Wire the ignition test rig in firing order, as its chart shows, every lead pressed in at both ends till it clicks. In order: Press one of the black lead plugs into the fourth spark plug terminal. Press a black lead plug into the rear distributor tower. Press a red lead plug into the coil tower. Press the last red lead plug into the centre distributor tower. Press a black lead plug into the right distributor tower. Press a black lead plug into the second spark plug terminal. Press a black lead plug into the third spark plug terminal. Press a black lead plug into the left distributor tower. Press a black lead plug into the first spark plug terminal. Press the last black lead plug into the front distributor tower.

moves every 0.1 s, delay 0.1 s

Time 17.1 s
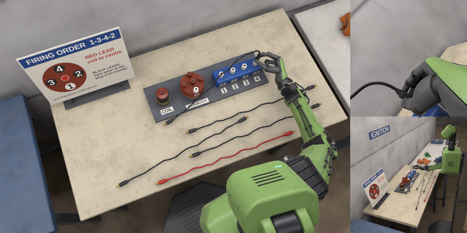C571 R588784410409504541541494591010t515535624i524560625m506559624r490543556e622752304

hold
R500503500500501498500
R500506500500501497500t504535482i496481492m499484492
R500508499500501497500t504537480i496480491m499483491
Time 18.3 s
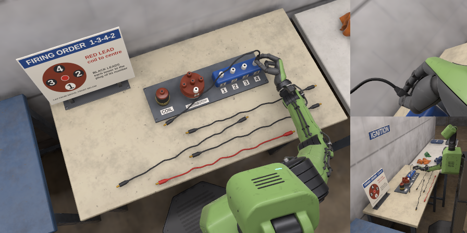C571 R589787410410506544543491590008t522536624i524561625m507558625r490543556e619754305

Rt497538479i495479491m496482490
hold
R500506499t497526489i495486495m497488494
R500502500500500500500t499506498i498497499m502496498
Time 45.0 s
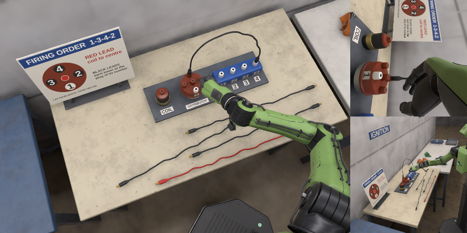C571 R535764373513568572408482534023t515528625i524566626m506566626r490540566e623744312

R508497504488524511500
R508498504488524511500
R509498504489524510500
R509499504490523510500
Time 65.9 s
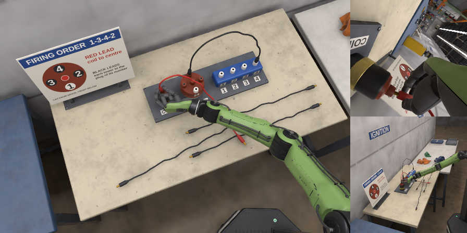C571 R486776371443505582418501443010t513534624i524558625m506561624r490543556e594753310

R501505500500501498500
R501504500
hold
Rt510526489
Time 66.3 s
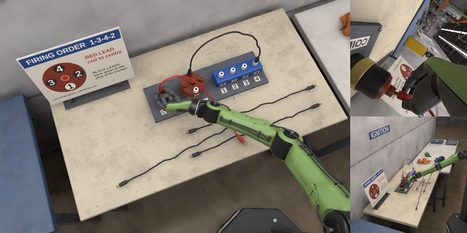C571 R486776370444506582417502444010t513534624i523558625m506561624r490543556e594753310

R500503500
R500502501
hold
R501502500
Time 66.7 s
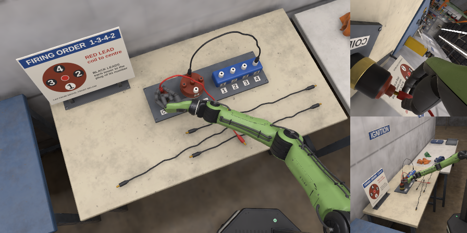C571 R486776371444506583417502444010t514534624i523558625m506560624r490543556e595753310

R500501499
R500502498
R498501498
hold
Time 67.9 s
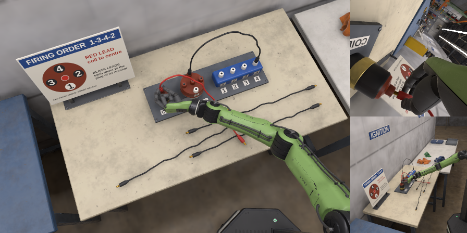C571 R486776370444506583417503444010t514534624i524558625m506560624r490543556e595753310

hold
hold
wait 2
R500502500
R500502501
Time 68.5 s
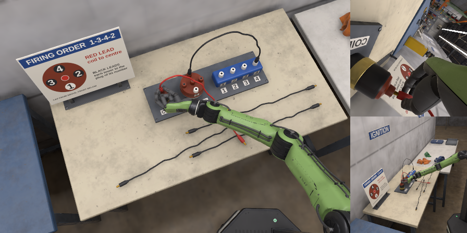C571 R486776370444506583417503444010t514534624i524558625m506560624r490543556e595753310

R500501500
R500500499
R501501499
R500500498
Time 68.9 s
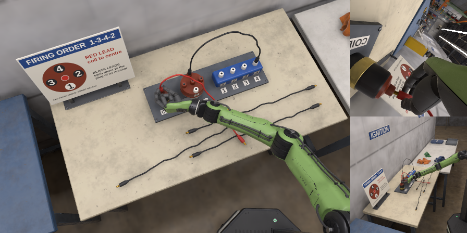C571 R486776371444506583417503444010t515534624i524558625m506560624r490543556e595753310

R500500497500500499500
R500501497
R500502498t507526490m499491496
R499503498
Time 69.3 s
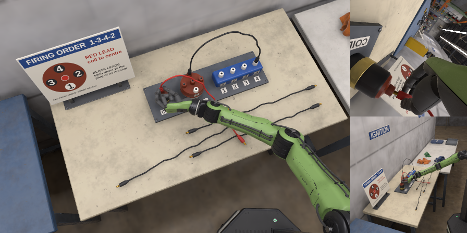C571 R487776370444507583417503444010t515534624i524558626m506560624r490543556e596753311

R499503498
hold
R500503498
R499502497
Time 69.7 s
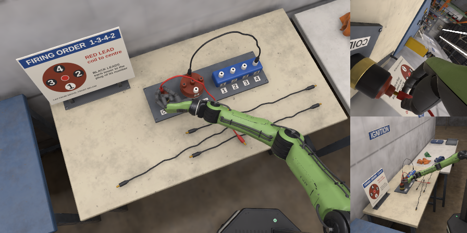C571 R486776370444506583417504444010t514534625i523558626m505560624r490543556e595753311

R499501498499500500500t508525490i498488495m500492497
R499502500
R500503500
hold
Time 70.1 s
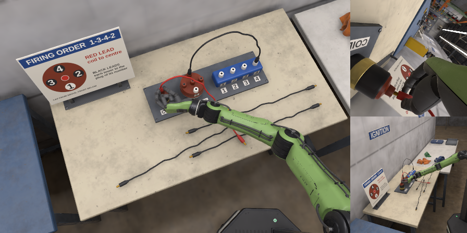C571 R486776370444506583417503444010t514534624i524558625m505560624r490543556e595753311

R500504499
hold
R499503499
R498502499499500500500
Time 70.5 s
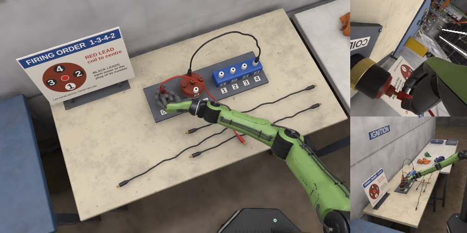C571 R486776370444506582418503444010t514534624i524558625m505560624r490543556e595753310

R499503499
hold
R500504500
R500505500
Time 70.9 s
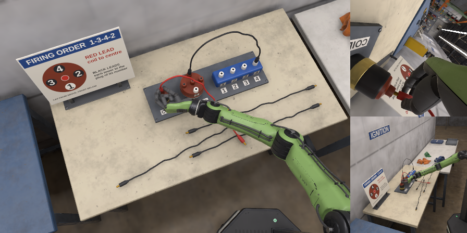C571 R486776370444506582418503444010t514534624i524558625m505560624r490543556e595753310

R499504499
R498503499
R499503500
hold
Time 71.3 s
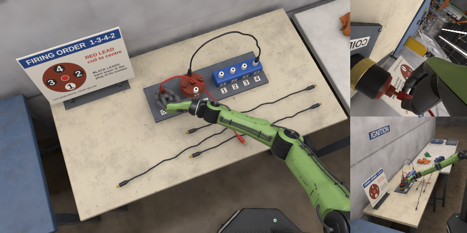C571 R486776370444506583417503444010t514534624i524558625m505560624r490543556e595753310

hold
R500504500
hold
R499503500
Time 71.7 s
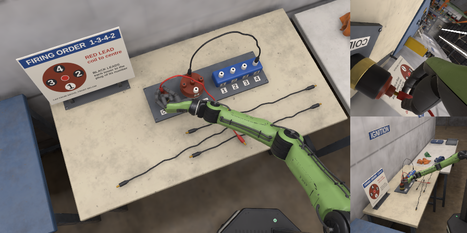C571 R486776370444506583417503444010t514534624i524558625m505560624r490543556e595753310

hold
hold
hold
R500504500
hold
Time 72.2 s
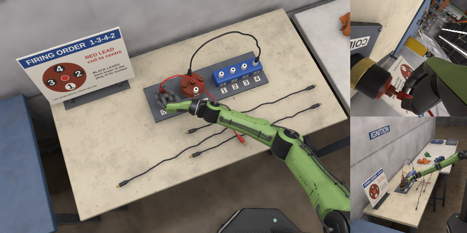C571 R486776370444506583417503444010t514534624i524558625m505560624r490543556e595753310

hold
R499504500
R499504501
R500504501
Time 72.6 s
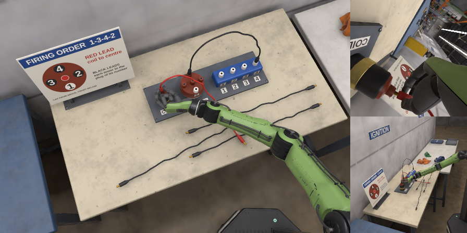C571 R486776370444506583417503444010t514534624i524558625m505560624r490543556e595753310

hold
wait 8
R500505501
hold
hold
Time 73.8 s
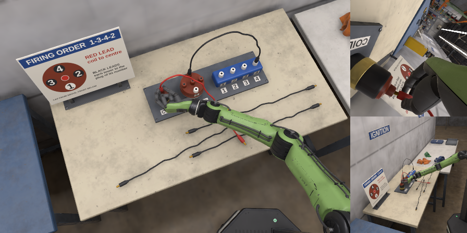C571 R486776371444506583417502444010t514534624i524558625m505560624r490543556e595753310

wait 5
R500504501
R501503502
hold
R500504501
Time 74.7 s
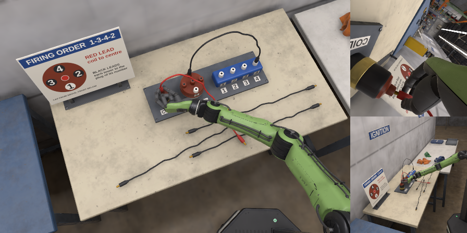C571 R486776371444506583417502444010t515534624i524558625m505560624r490543556e595753310

Rt508526490i497486495
hold
R500504501
R500503501
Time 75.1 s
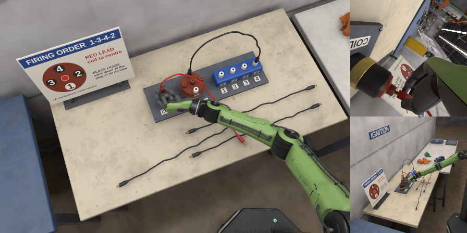C571 R487776371444506583417502444010t515534624i523559626m505560624r490543556e595753310

R500502501t507525490i499487495
R500503501
Rt507523491
R500505500m501492497
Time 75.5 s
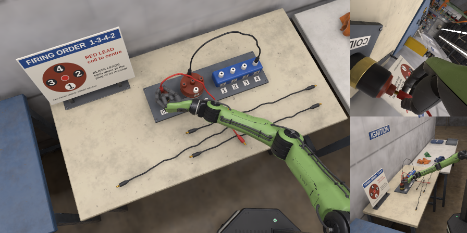C571 R487776371444506582417502444010t515534624i524559626m505560624r490543556e595753310

Ri497488495m501493497
R500505501t506522491m500493497
R501503501
R500502500t506522492
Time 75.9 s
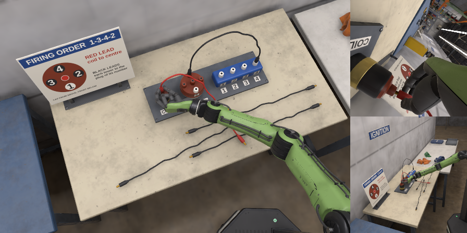C571 R487776371444506583417502444010t515534624i523559626m506560625r490543556e595753310

R500502500t507525490i498487495m500492496
R500503500t507527489i498485494m500491496
R500504500
Rt506527489m499491496
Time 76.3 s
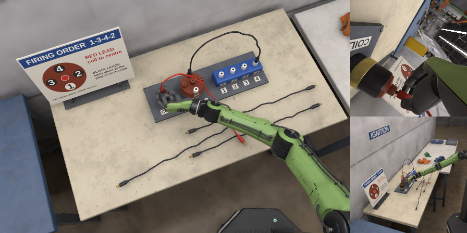C571 R487776371444506582417503444010t515534624i524559626m506560624r490543556e595753310

R500505500
Rt506526489
R499501500500500500500
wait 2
R500501500
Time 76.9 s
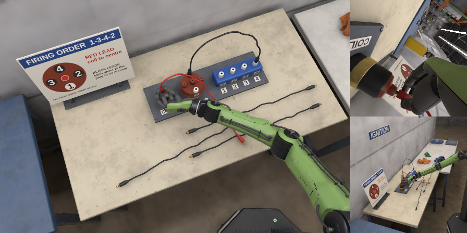C571 R487776371444506582418502443010t515534624i524559625m506560624r490543556e595753310

hold
Rt506530487i496484493m500490495
R500502501497498504500t507539479i496479490m499485492
R500502503494496508500t508540478i496478490m499484492
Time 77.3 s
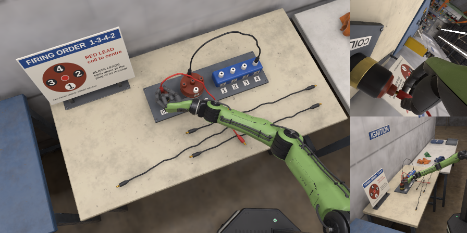C571 R487776371444506582418502443010t515534624i524559625m506560624r490543556e595753310

R501505503495497507500t508541478m499483492
R501509502497499503500i492478490
R500512502
R500513502500501500500i496478490m503483491
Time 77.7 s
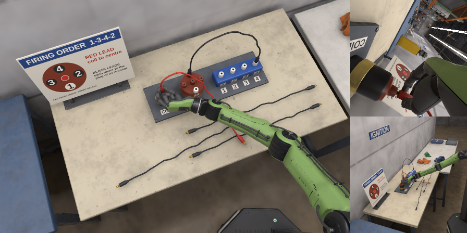C571 R487777371440505580420492440009t513535624i523558625m502559624r490543556e593754309

R500515502
R500517503499502498500
Rt507540478i493481491
R501517504
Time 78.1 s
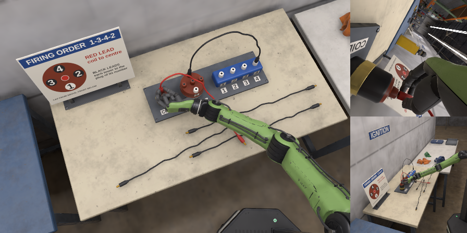C571 R486778371440503580420491440008t512535624i528556625m509560624r490543556e590755308

hold
Ri490484492
R502514504t508533485i492487494m496486493
R500504502499500498500t504513496i499495498m498495498
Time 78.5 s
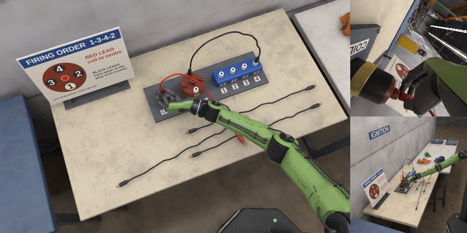C571 R486779371440504580420491441007t508535624i527556625m509559624r490543556e590755308

R499492499499498498500t503499501i506499500m501500500
R499490498500498499500t503498501i504501500m502502500
R499492498501499499500t501498500i502502500m501503500
R499493499502503496500t500498499i501504499m501504500
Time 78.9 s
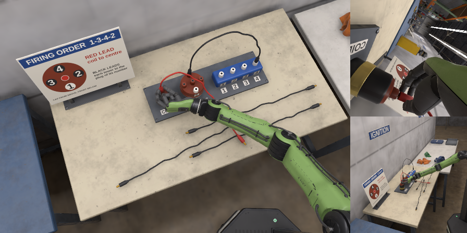C571 R486778371439506579421492440012t510531625i530557625m509560624r490543556e593754309

R498494500503506493500t502496499i499507500m499504500r500499504
R498496501503506494500t504497499i497506500m498502500r500498506
Rt505499500i495504501m497501501r500498507
Rm498500501r500499505
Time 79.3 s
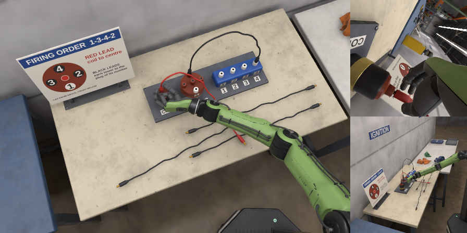C571 R486775371444507583417499444022t512527624i529564625m509565624r490541560e594753310

R501500500500500500500t501502501i497500501r500500504
Rt500503500i498496500m499497500
Rt500505500i499494500m500495500
Rt500505500i499494500m500495500
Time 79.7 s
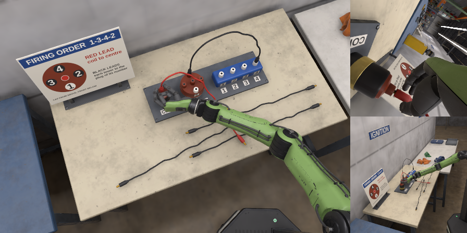C571 R486775372445508583417500445020t515528624i524564626m507564625r490541566e594753310

Rt501500500i500494500m500495500
Rt500499500i500494500m500495500
Ri500499500m500495500
Rm500495500
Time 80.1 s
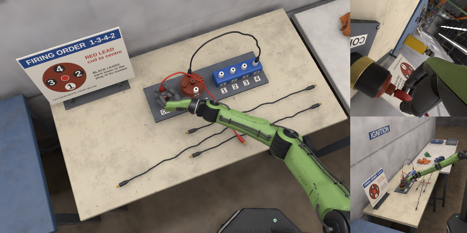C571 R486775372445508583417500445013t515529625i524557626m506558625r490541566e594753310

Rm500495500
Rt501516496i498491497m499495497r500500499
Rt503527491i497485495m499490494r500500497
Rt504533487i497483494m499488492
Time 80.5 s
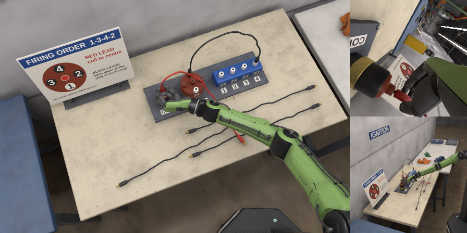C571 R486775371445508583417500445011t515529625i523556626m506554626r490541566e594753310

Rt504531487i497484493r500500497
Ri496483493m498487493r500500497
Rt504534485i495481492m497485492
Rm498485491r500500497
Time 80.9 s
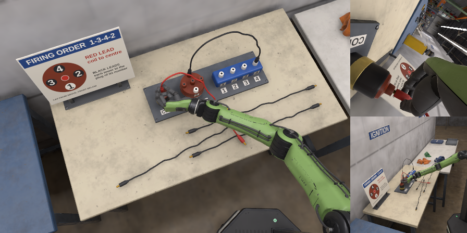C571 R486775371445508583417500445008t515531624i523555626m507554625r490541562e594753310

Rt504530488i500482492m499486492
R500500499500499501500r500501497
R500502500497498504500m500487493
R502506502495497506500t504534486i495481492m501485492r500501498
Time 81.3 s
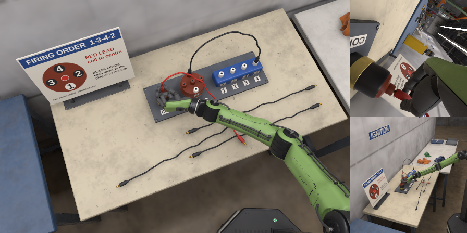C571 R486775371444507583417499444008t515531624i524555626m504553625r490541558e594753310

R502509502t505537483i494480491m501484491r500501499
R502511502t506541480i493479490m502482490
R501515502t507542478i494477489m500480488r499501499
R501517503499501499500
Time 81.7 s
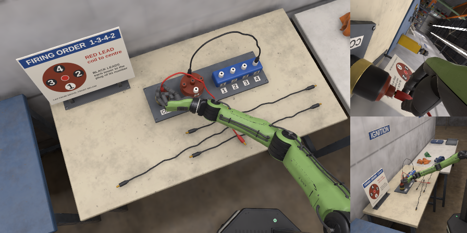C571 R486776371441507581419492442008t513532624i522555626m506554625r490542556e592753309

R501520503
R501520503
R502518503
hold
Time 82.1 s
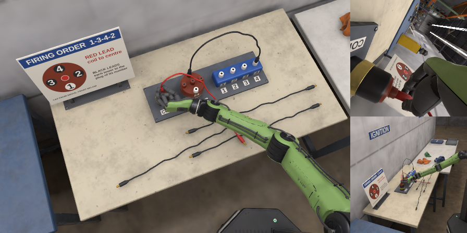C571 R486777371441505581419491442007t512532624i523555626m507554626r489543556e591754308

R502518503498502497500
hold
hold
R500506501499500498500t506531488i497483493m498485492
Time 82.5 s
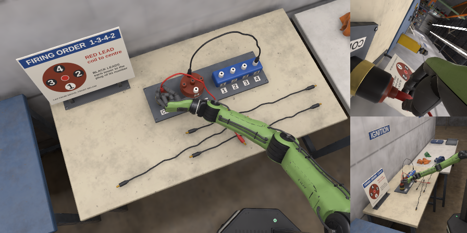C571 R486777371442506581419491442007t512532624i523555626m507554626r489543556e590754308

R499495499499499498500t501509498i499495498m500495498
R499494499t499499500i499501500m499501500
R501495498500499499500t498499499i499502500m499503500
R504494495502497499500t498498499i500503500m500504500
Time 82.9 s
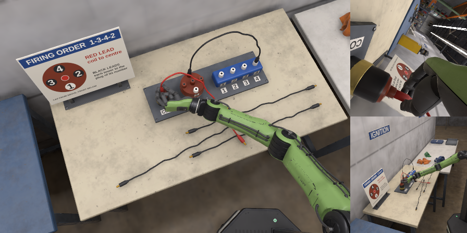C571 R485776372441508581419492442010t514530625i524555626m507555626r489543556e593753310

R507494490505494498500t499497500i500505500m500505500
R510494487507492497500t501494500i499511499m499510500r500498505
R512492486508491495500t502498500i500508499r501497506
R512484483510492490500t502501500r501497507
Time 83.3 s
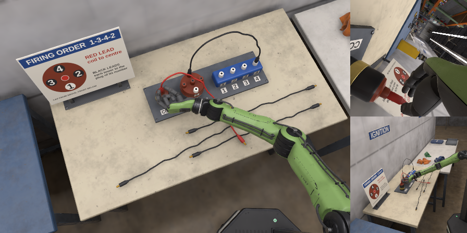C571 R488774368436505577423498436020t512526624i523562626m507561626r489542557e598751312

R509476481511495487500m500501500r500499505
R501469482506506488500t501502500r500500504
R496466486500517492500
R494465489494524498500
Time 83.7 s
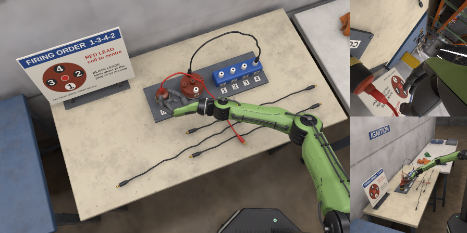C571 R491765361434506575427517434024t514527624i524566625m506566626r490540565e607739320

R495467491490526503500
R499468489487526506500
R503466486486525507500
R508464484485524507500
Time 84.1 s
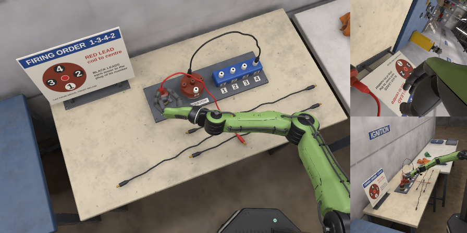C571 R490752357462516591409510461024t515527624i524566625m506566626r490540566e603740320

R512463482484523508500
R519461479484523508500
R525461478484523508500
R528462479484521509500
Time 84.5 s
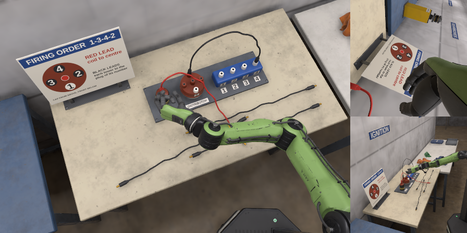C571 R495738350490535593401494492024t515527624i524566625m506566626r490540566e593744316

R527465482485519510500
R521471488487516509500
R514478494489512508500
R507488498493507505500
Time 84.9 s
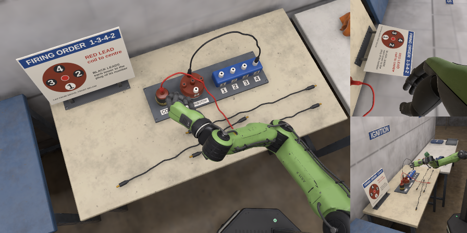C571 R506724341507554584404481520024t515527624i524566625m506566626r490540566e583742314

R503495500
hold
hold
hold
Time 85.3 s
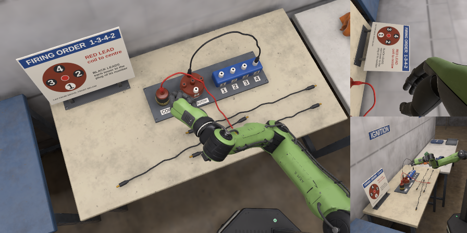C571 R508721340510559580406479528024t515527624i524566625m506566626r490540566e580741313

R500500500500500500500
R500498500
R500491500e501491500
R500484500e501483500
